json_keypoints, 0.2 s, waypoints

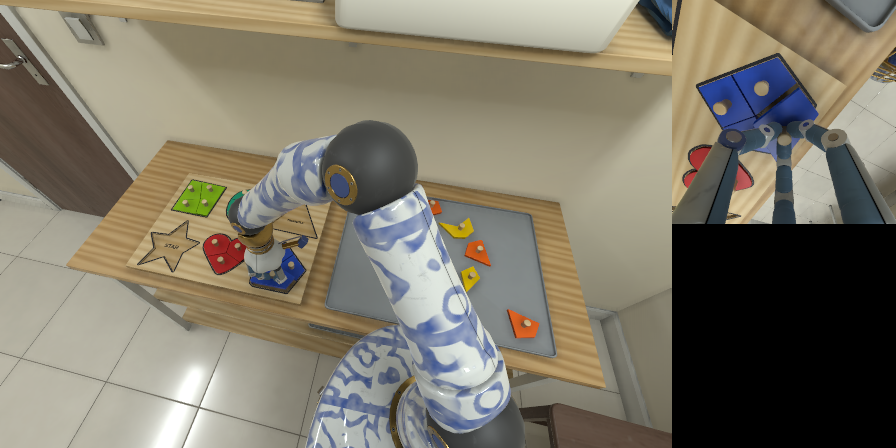R 311 389 818, 0 -1 -100, -100 4 0, 8, tips 0 -11 146, 11 6 146, -11 6 146. Base. Camera 11 165 1527, 56 11 -82, 20 -98 0
{"arm": {"points": [311.2, 389.8, 937.9, 324.9, 388.4, 817.9, 297.0, 389.4, 818.0], "thumb": [0.0, -11.3, 146.1], "index": [10.6, 6.0, 145.8], "middle": [-10.7, 6.2, 146.1]}, "base": [0.0, 0.0, 0.000]}

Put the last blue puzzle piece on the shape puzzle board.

{"arm": {"points": [311.9, 389.0, 930.1, 321.7, 387.9, 810.1, 301.7, 388.6, 810.1], "thumb": [0.0, -4.1, 142.7], "index": [0.8, 0.2, 140.1], "middle": [-1.3, 0.7, 140.8]}, "base": [0.0, 0.1, 0.000]}
